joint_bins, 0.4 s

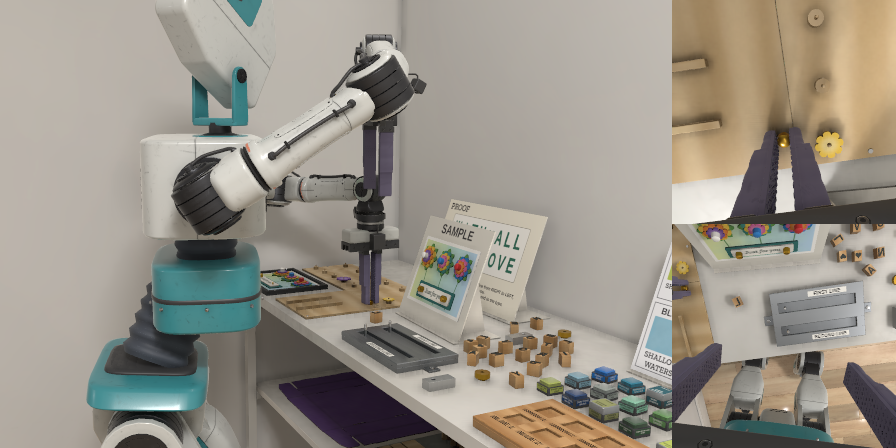R joints 122 6 -83 82 -59 103 -99, 371 31 304, 0 0 -100, 0 -100 0, 128. L joints 66 59 -69 114 79 -94 158, 412 274 15, 0 0 -100, 96 28 0, 13. Torso joints 299. Base. Camera 59 -1370 448, 16 98 -15, 99 -16 0

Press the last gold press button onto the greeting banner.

128 128 128 128 128 128 128 255 133 133 133 133 135 122 128 0 128 128 128 128
